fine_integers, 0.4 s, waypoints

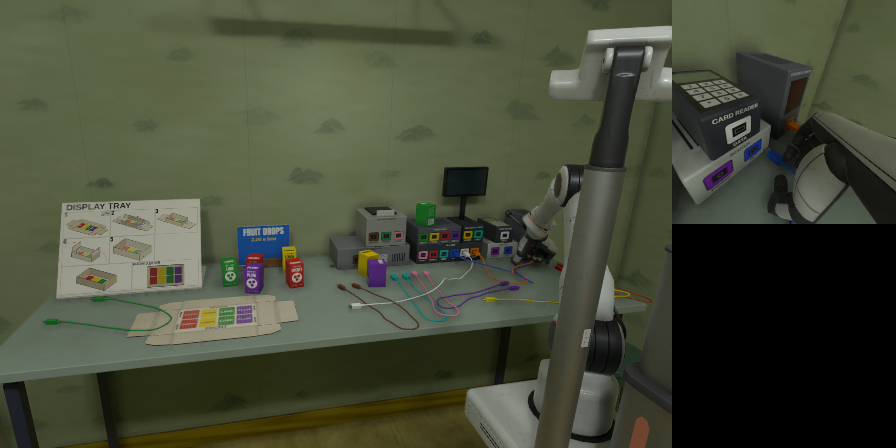R 742 -357 820, 41 11 -91, 37 -93 6, 15, tips 25 40 155, 24 92 157, 9 61 105, -14 57 93, -30 55 84. Base. Camera -563 670 1391, 94 -21 -27, -21 -98 1
74202,-35667,82000,-29864,-5904,-6675,1484,2474,4024,15481,2439,9152,15655,901,6124,10516,-1395,5743,9337,-2994,5535,8443,0,0,0

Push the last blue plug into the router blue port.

74312,-35758,81888,-30151,-4998,-6691,1373,2367,4102,15479,2427,9075,15607,895,6148,10575,-1403,5769,9326,-2946,5526,8437,-14,5,-3
